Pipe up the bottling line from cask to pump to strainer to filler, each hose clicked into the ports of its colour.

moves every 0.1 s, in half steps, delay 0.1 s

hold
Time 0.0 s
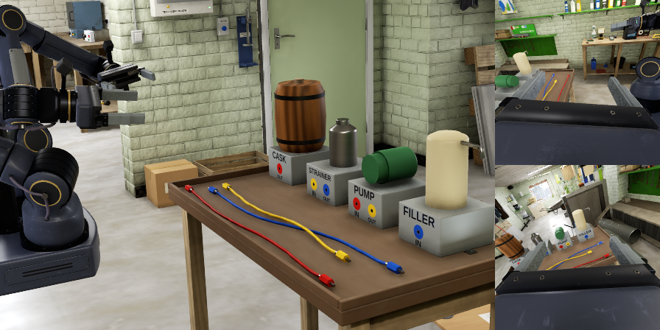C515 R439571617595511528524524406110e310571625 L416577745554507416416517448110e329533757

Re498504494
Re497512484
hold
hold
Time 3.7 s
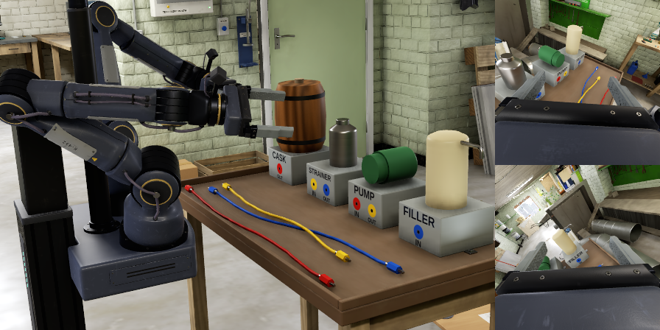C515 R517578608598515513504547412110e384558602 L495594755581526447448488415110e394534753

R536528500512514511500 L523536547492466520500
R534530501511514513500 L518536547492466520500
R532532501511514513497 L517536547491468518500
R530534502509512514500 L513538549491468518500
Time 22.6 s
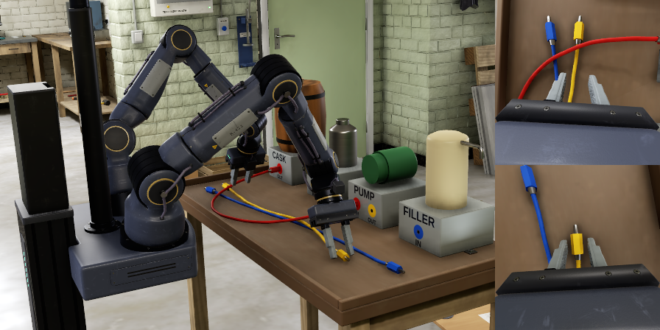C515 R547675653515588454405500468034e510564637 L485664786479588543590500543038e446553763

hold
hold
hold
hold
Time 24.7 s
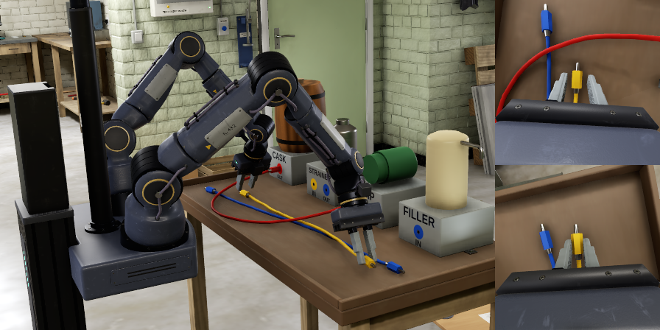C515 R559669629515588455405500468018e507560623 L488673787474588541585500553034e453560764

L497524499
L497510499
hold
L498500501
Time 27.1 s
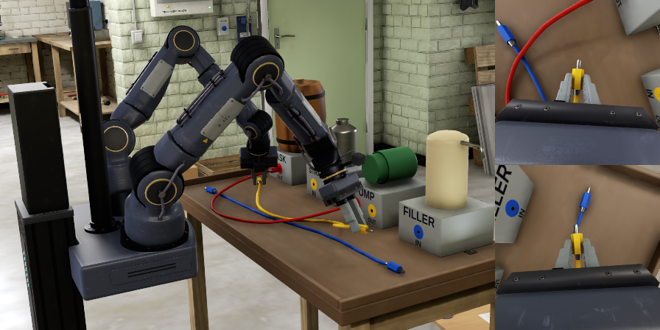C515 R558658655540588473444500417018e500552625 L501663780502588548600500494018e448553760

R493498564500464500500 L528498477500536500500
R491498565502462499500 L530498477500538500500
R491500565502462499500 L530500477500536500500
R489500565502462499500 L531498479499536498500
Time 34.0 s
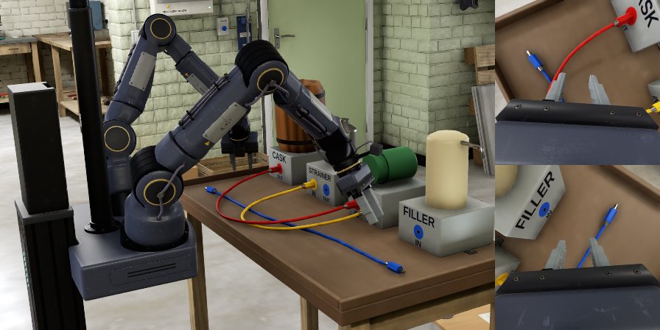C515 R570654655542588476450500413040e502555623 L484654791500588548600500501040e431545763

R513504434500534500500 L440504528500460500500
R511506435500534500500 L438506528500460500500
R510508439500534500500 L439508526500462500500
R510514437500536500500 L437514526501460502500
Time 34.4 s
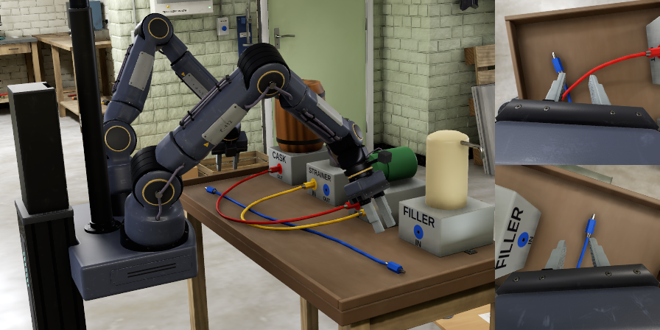C515 R573656641534588466430500429040e504556621 L471656797486588546595500530040e429544764

R510520444500534500500 L443520524501460502500
R508530455500530500500 L455530518500464500500
R503538473500524500500 L472540510500470500500
R499534490500516500500 L489534504500480500500
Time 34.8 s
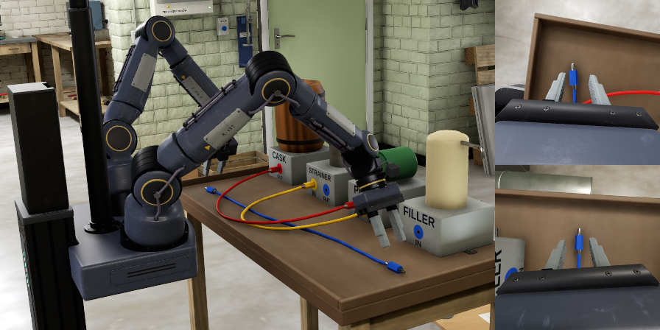C515 R574662632526588460416500446040e508561621 L462662801474588541584500554040e431547767

hold
L497502499
hold
hold
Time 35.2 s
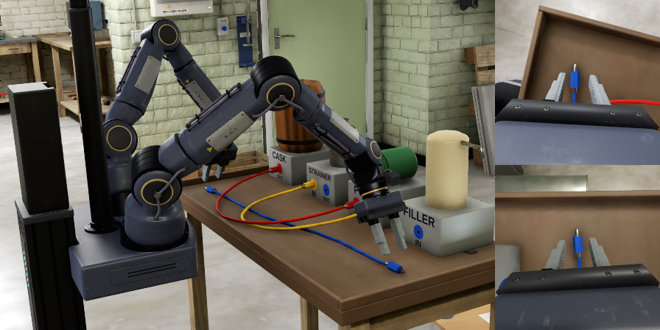C515 R574664631525588459414500449040e509563622 L461664801472588540582500557040e433549768

R498518501500502500494 L497518497500496500494
R498538501 L494536496500490500500
R500544500 L495542498
R500536500 L497536499
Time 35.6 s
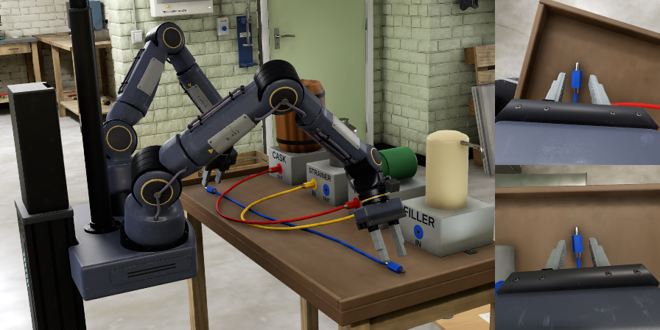C515 R574671631524588459414500450038e512566623 L461670801470588538580500561040e438552770

R497526499 L497528499
R498518501 L497518499
R500508500 L498508501
hold
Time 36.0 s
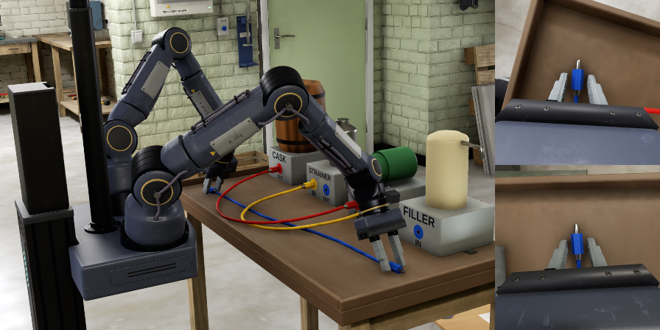C515 R574675631524588459414500450034e513569624 L461675801471588538580500560034e441555771

hold
R500502500500500500466 L499500498500500500466
hold
hold
R497502499 L497500499
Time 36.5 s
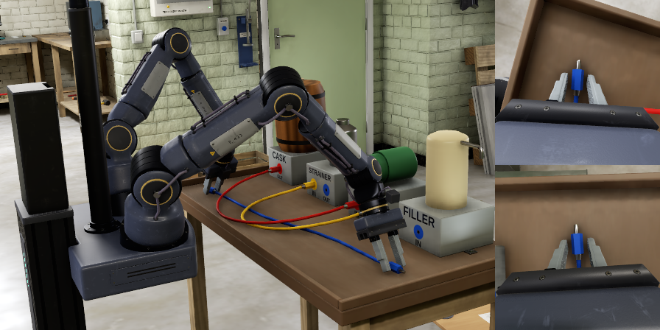C515 R575675632524588459414500450021e513569625 L461675801471588538580500560020e441555770

hold
hold
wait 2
R479480488 L480474490
R459460479 L464450481
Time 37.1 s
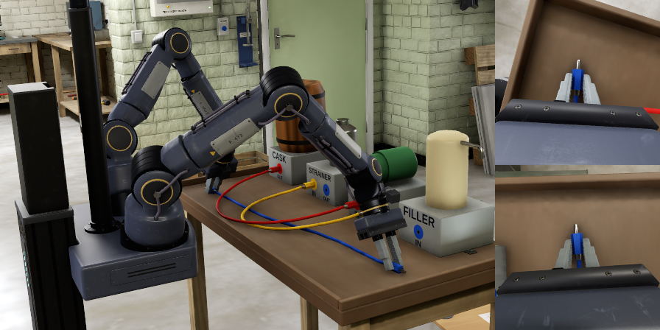C515 R574675632524588459414500450018e512567624 L461675800471588538580500560018e439553770

R433450466 L450440471499512498500
R418460461 L447448464500524500500
R413470458500496500500 L471452455500532500500
R416478460498490501500 L505452447500538500500
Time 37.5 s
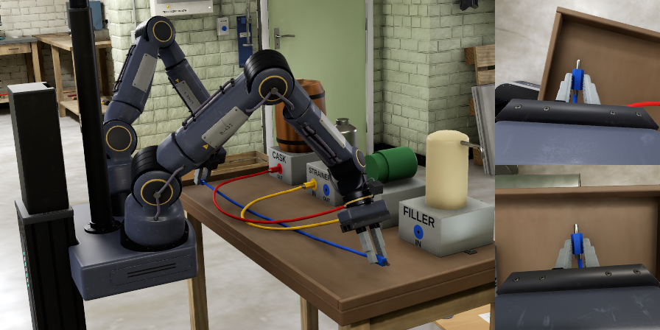C515 R560666624525588459414501449018e501554617 L451663794476588542586500551018e425542764

R426484464498478501500 L535454449501538502500
R436484474500468500500 L554460454500538500500
R438476479500464500500 L564466454500538500500
R445468488501464502500 L567474455500538500500
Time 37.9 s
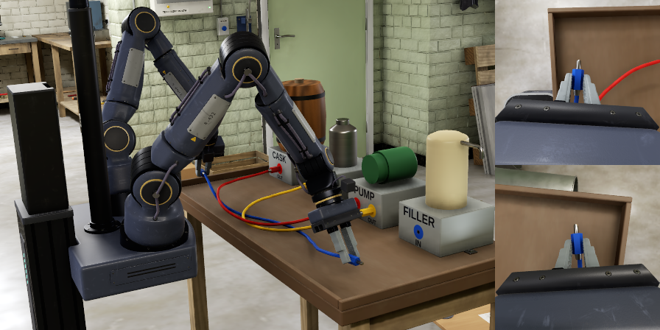C515 R545662618532587464424500434018e488545612 L459654783488587547597500525018e421539759

R475458507501462502500 L572484458500538500500
R506452528500462500500 L577490458497540499500
R530460544500464500500 L577496460497540499500
R544474552500462500500 L578502462499538498500
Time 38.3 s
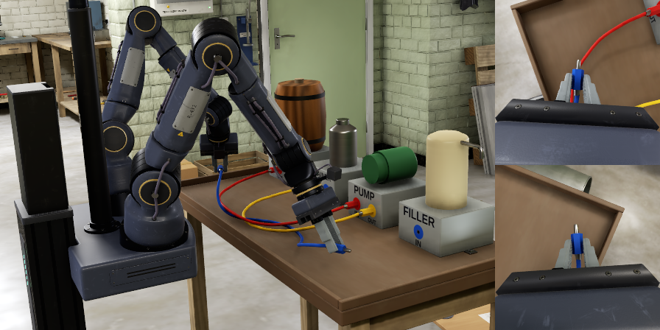C515 R541654620540588473445500417018e478540609 L475651775502588548600500496018e426539757

R551490554500462500500 L578506462500538500500
R551498554502462499500 L578508464500538500500
R550504552502464499500 L577510465499538498500
R550508552500464500500 L577510465499538498500
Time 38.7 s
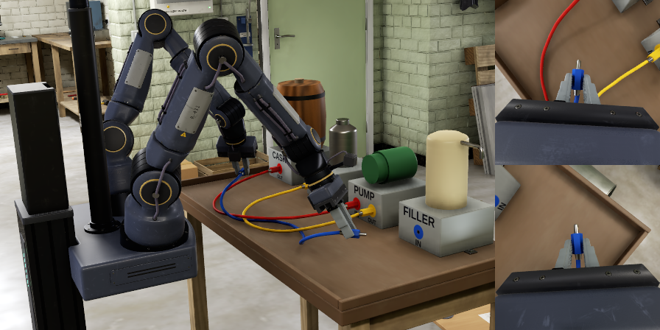C515 R552652632546588486470500405018e484543610 L492652767515588546595501468018e435543756

R551512554500464500500 L576512463499538498500
R550514552502464499500 L574512463500538500500
R550514550502464499500 L574512463500538500500
R547516549500462500500 L575510465499538498500
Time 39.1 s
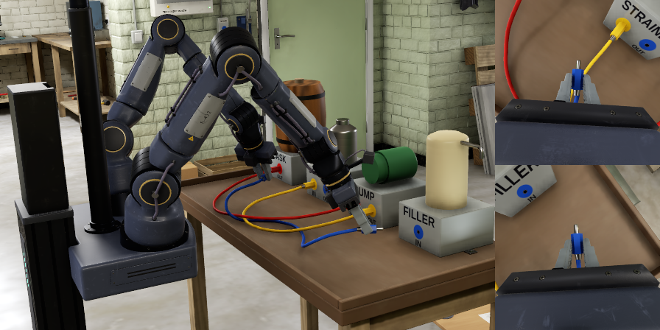C515 R564655643548588498496500400018e493548611 L509655759527588540582501442018e444547755

R547518549500462500500 L576514469499536498500
R550522546502462499500 L577518473499538498500
R548526540502464499500 L575526484499538498500
R547530538499464498500 L571532496499538498500
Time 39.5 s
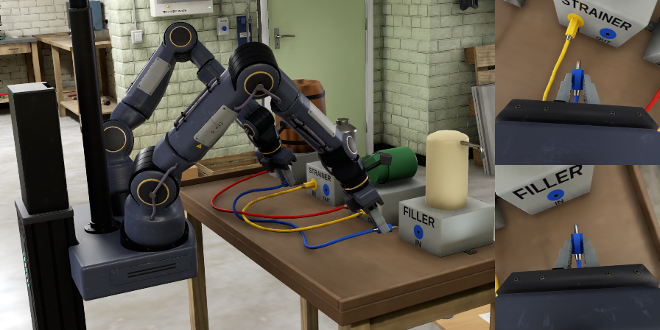C515 R575660653546588512523501403018e502558609 L525659753537588531563501422018e452554757

R543530532499468498500 L560534509500532500500
R538524523500476500500 L546528516500524500500
R527514516500486500500 L531518515499514498500
R519508512 L521508512
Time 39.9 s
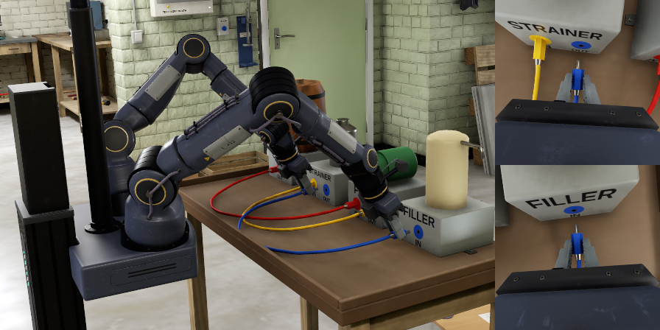C515 R584666659543588521543501410018e510569606 L538666754543588522545501410018e457562761

hold
R501498502 L501498502
hold
hold
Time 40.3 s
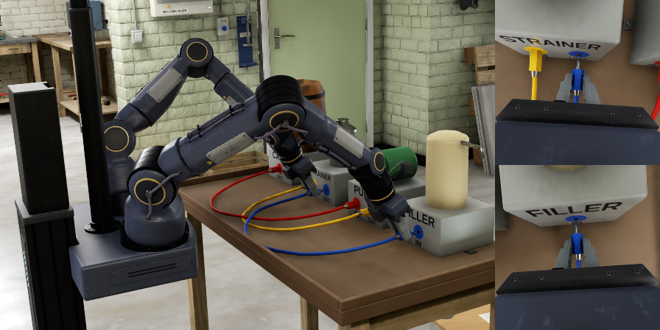C515 R586667660543588521544500410018e511571607 L540666755544587521544500410018e458563762

R501498502 L504500505
R505498502 L512500509
R506498504 L513500508
R506496504 L513498508
R508496506 L517498511
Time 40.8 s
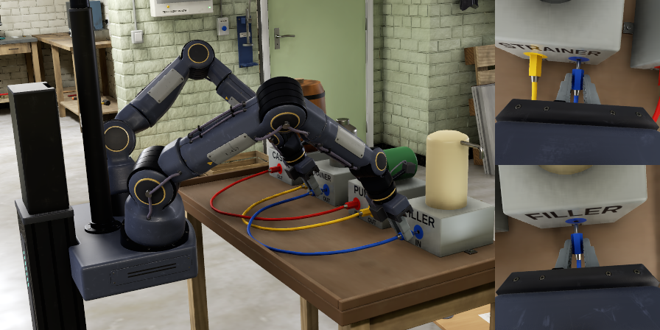C515 R587667661543588521544500410018e511572607 L542667757543588521544500410018e459565762

R513498506 L524498513
R518500509 L531498517
R524498513 L534498518
R529498517 L537500521
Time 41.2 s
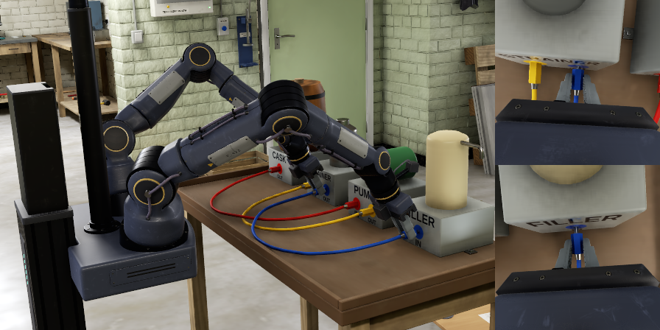C515 R590666662542588521544500410018e513575608 L545666758541589521544501410018e460568764

R534498520 L540500522
R534498520 L534500518
R534498518
L536500517
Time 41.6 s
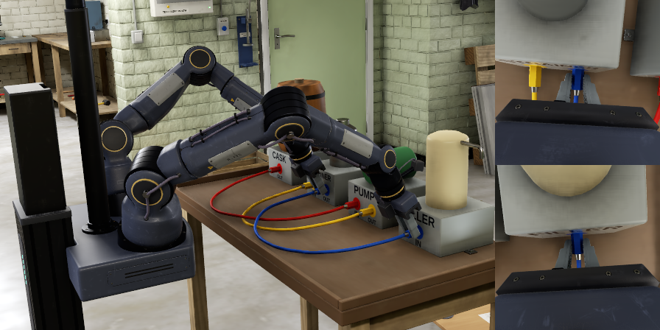C515 R592666663541589520544500410018e515578610 L546666758540589521544501410018e461570764

hold
hold
R519498510 L520500510
R506498504 L508500504
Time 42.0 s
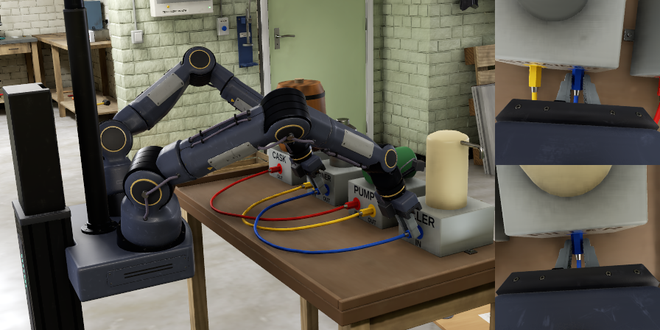C515 R592666663540590520544500410018e515577610 L546666758540589521544501410018e461570764

R498498501 L500500500
R496498499 L495498498
R496498499 L496498499
L496498499
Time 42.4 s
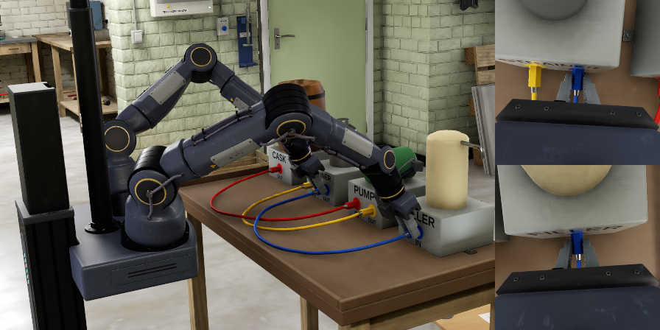C515 R592667663542588521544500410018e514575609 L546667758543588521544500410018e460567763

hold
hold
hold
R494496500502500499522 L493498498500500500522
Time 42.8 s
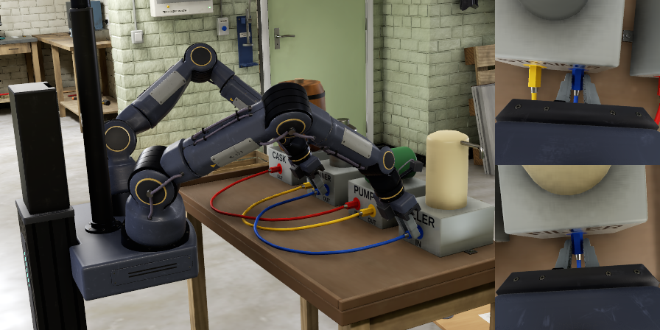C515 R592667663543588521544500410018e514575608 L546667758543588521544500410018e460567763

L493498498
hold
hold
hold
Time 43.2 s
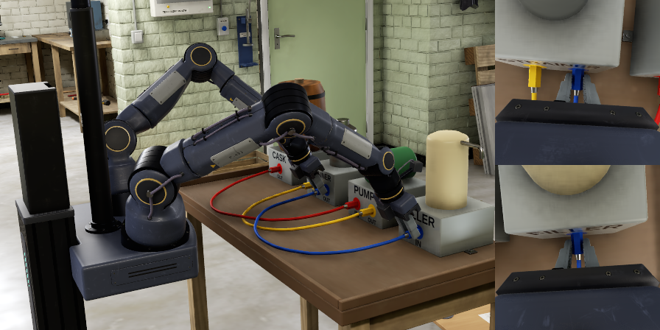C515 R591667663543588521544501410024e513574608 L545667758543588521543500410031e460567763

hold
R497496499 L497496499
R485476493 L485476493
R467450484500500500505 L467452484500500500505
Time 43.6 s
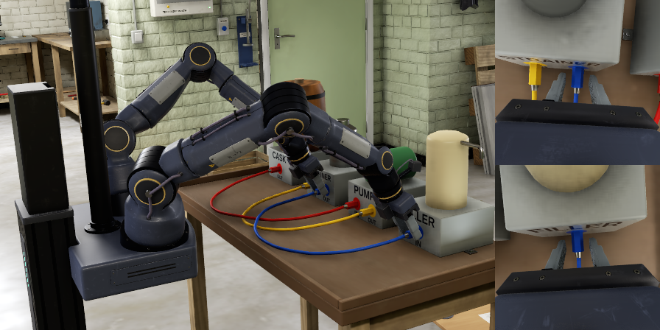C515 R590665662543588522544501410040e512573607 L544665757543588521544500410040e458565763

R452430477 L450432477
R441424472498500501515 L442424474500500500520
R435422472 L436422469
R434426470 L434426470
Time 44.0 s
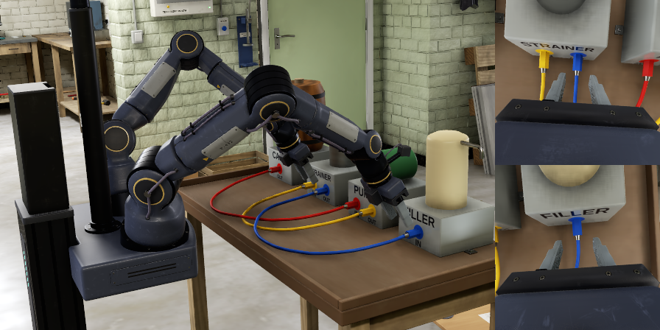C515 R580652657543588521544500410060e500560601 L534652753543588521544500410051e447553762

R439436471 L439436473
R450450477500498500500 L450450477
R473472488 L470474487
R490488497 L490490495
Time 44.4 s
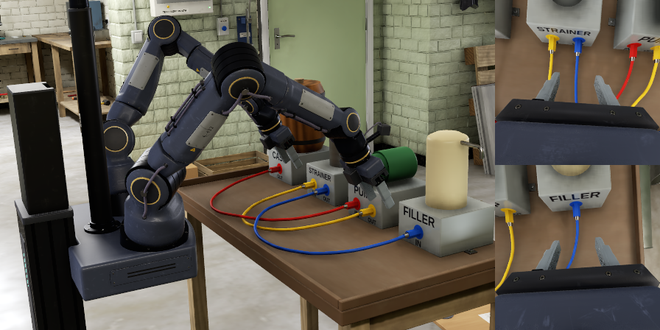C515 R569639652543588521544500410060e488551597 L523639747543588521544500410060e436545760

hold
hold
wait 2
R497498499 L496500501
hold
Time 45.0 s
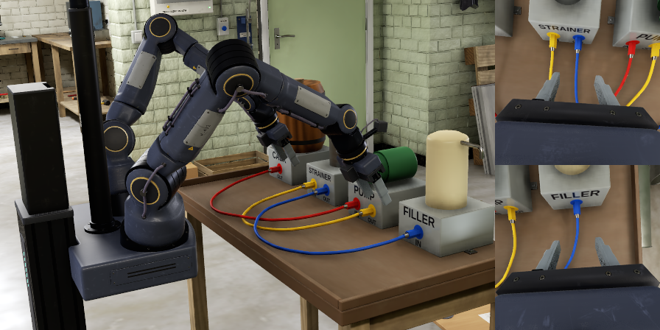C515 R569639652543588521544500410060e488551597 L522639747543588521544500410060e436545760

R496498499 L496498501
hold
hold
hold
hold
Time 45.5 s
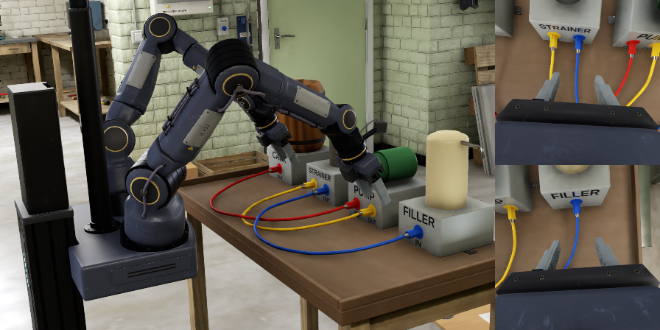C515 R568639652543588521544500410060e488551597 L522639747543588521544500410060e436545760

hold
hold
hold
hold
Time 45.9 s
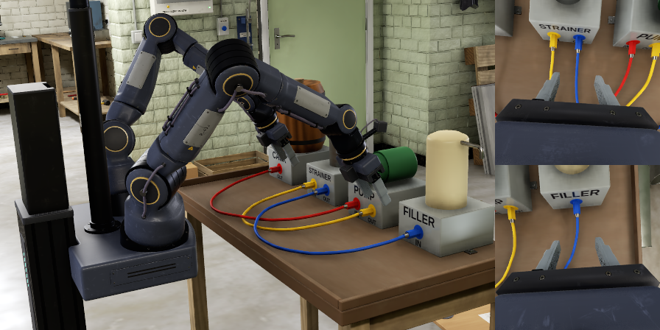C515 R568639652543588521544500410060e488551597 L522639747543588521544500410060e436545760

hold
hold
hold
hold
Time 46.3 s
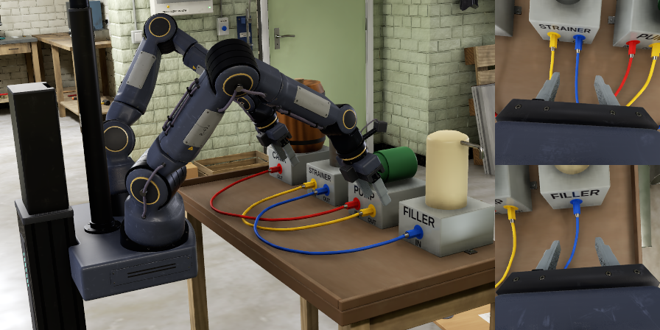C515 R568639652543588521544500410060e488551597 L522639747543588521544500410060e436545760

done
